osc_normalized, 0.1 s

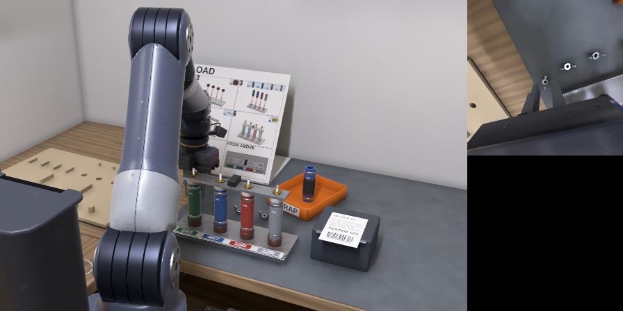R 517 143 41, 0 0 -100, -9 -100 0, 23. Camera -504 -400 652, 84 36 -41, 40 -92 1

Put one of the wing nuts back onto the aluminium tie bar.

[0.001, 0.000, -0.010, -0.001, 0.001, -0.161, 0.58]
